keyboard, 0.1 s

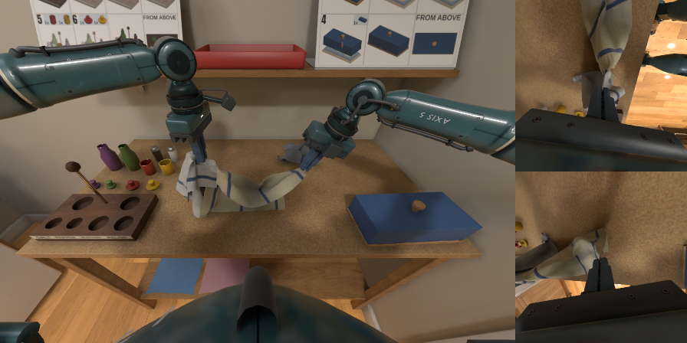R 135 306 371, -37 92 10, 93 37 1, 2. L -143 259 353, 0 100 1, -15 1 -99, 3. Base. Head 0 41. Camera 511, 0 66 75, 100 0 0

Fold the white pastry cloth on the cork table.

R> d6 r3 s1 k1 j3 L> a1 f2 q1 x3
